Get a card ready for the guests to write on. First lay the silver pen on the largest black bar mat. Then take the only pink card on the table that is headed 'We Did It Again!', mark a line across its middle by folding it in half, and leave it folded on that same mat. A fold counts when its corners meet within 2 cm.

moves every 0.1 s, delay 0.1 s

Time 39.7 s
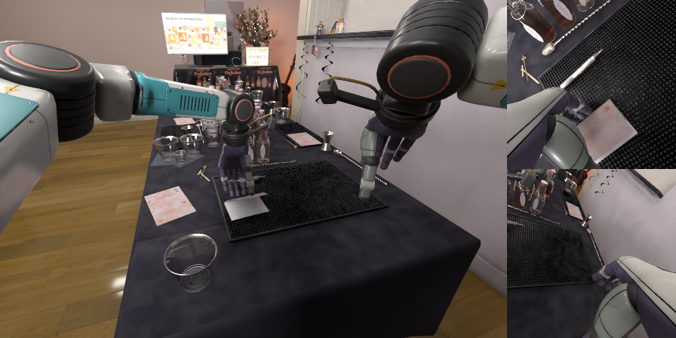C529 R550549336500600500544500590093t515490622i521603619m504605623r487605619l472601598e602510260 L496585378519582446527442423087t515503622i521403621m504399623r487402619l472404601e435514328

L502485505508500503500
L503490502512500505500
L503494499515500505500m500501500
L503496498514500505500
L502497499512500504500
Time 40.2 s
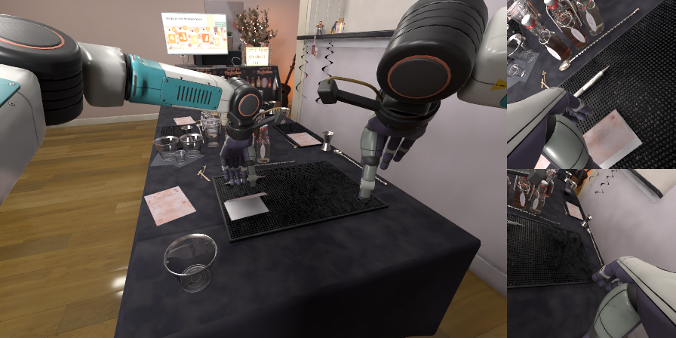C529 R550549336500600500544500590093t515490622i521603619m504605623r487605619l472601598e602510260 L497580380513592463531461413086t515503622i521403621m504402623r487402619l472404601e434508326

L502498500509500503500
L501499500505500502500
L501499499502500501500
hold
hold
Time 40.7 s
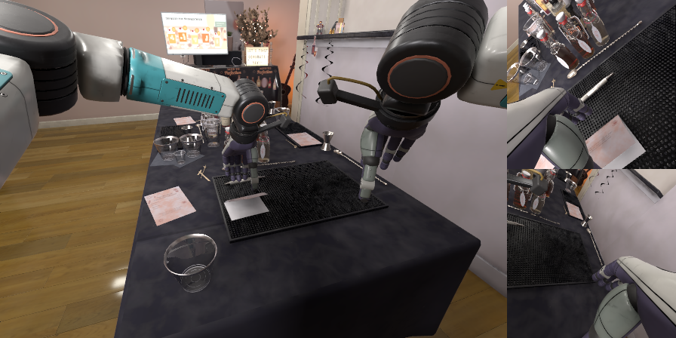C529 R549549336500600500544500590093t515490622i521603619m504605623r487605619l472601598e602510260 L497579380509596474532472409086t515503622i521403621m504402623r487402619l472404601e434504325

L500500500m500501500r500501500
L502500500501500500500t500497500i500504501m500505500r500504500l500503501
L505501501502500500500t500493500i500507502m500508501r500508500l500506502e501503501
L505501501503500500500t500490500i500510502m500510501r500510500l500508503
L505501501503499500500t500489500i500510501m500511500r500511500l500505502
L506500501503499500500t500490500i500511501m500511500r500511500l500503502
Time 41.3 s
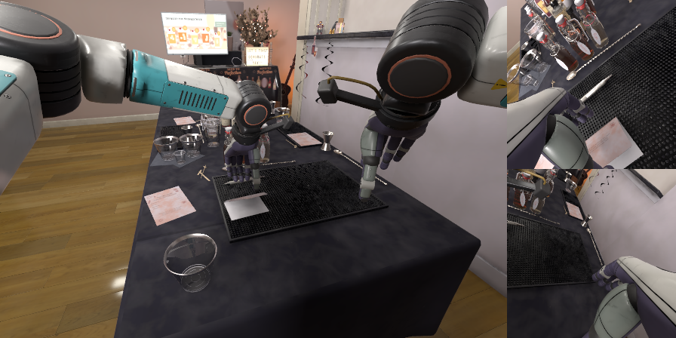C529 R549549336500600500544500590093t515490622i521603619m504605623r487605619l472601598e602510260 L499580381509597477532475409073t515497622i521410623m504410623r487409619l472409603e435505325

L506500501503500500500t500492500i500510500m500511500r500511500l500504502
L506501501503500500500t500494500i500509500m500511500r500511500l500507502
L506501501503500500500t500494500m500511500r500511500l500509502
L505500502503500500500t500494500i500506500m500506500r500510500l500510502
L504500501503500500500t500493500i500508500m500506500r500505500l500509501
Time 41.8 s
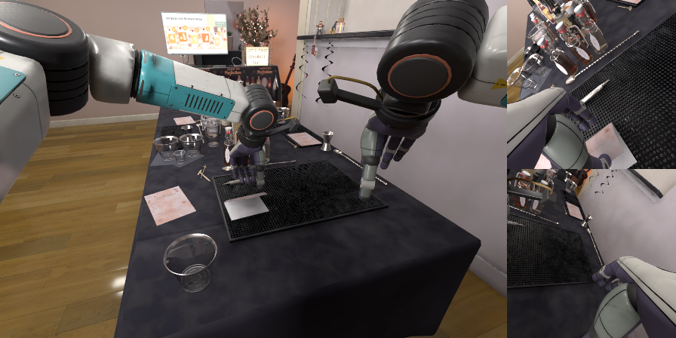C529 R549549336500600500544500590093t515490622i521603619m504605623r487605619l472601598e602510260 L502580382510598482533480408044t515484622i521425623m504427623r487426619l472418606e438504326

L502500500t500493500i500508500r500503500l500508501
L501500500t500492500l501507500
Lt500495500
Lm500501500
Lt500497500
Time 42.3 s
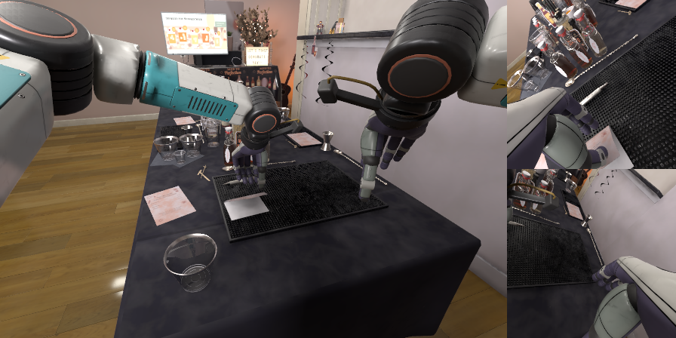C529 R549549336500600500544500590093t515490622i521603619m504605623r487605619l472601598e602510260 L503581382510598485533482407027t515474622i521434623m504433623r487432619l473431608e439504326

hold
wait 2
L499499500i500499500l500499500
L498499499499500500500t499504500i500495500m500496500r500497500l500498500
L497499499497500499500t499507500i500492500m500493500r500493500l500495500
L496499499496500499500t500510500i500490500m500490500r500490500l500493500
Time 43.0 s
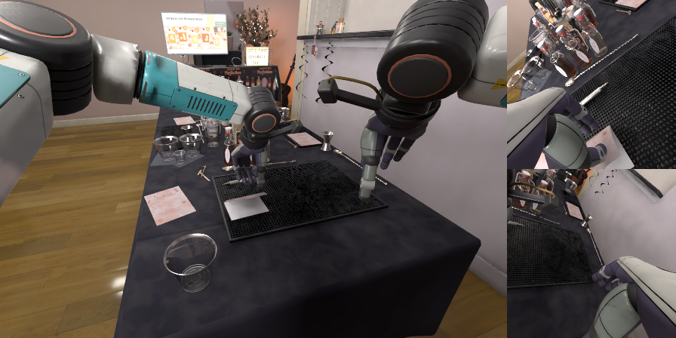C529 R549549336500600500544500590093t515490622i521603619m504605623r487605619l472601598e602510260 L503581382509598484533482407025t515472623i521433623m504433623r487432619l473431607e439504326

L495499499494500499500t500511499i500489499m500489499r500489500l500491499
L494498499493500498500t500512499i500489499m500489499r500489500l500489498
L493499499493500498500t500512500i500489499m500489500r500489500l500490498
L493500498492500498500t500512500i500489499m500489500r500489500l500491498
L493499498492500498500t500511500i500489498m500489500r500489500l500492497
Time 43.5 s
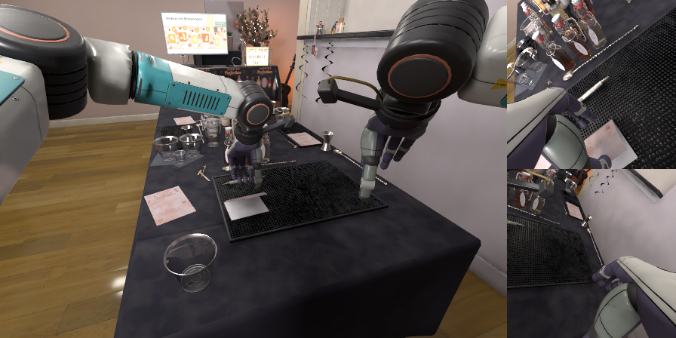C529 R549549336500600500544500590093t515490622i521603619m504605623r487605619l472601598e602510260 L500580382512596473532471410058t515488622i521416623m504417623r487416620l473417606e436506326

L493499498492500498500t500511500i500489498m500488500r500489500l500492497
L493499498493500498500t500509500r500491500l500492497
L493499498493500498500l499493497
L494499499494500498500
L496499499495500499500
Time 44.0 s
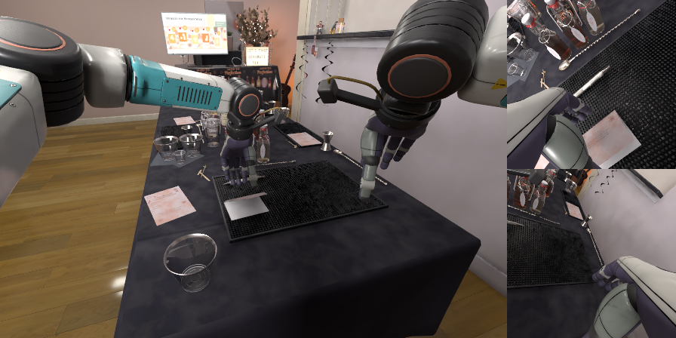C529 R549549336500600500544500590093t515490622i521603619m504605623r487605619l472601598e602510260 L497580380516590459531457415087t515503622i521402621m504402623r487401620l472405602e434508326

L497499499
L498499500498500500500
hold
hold
hold
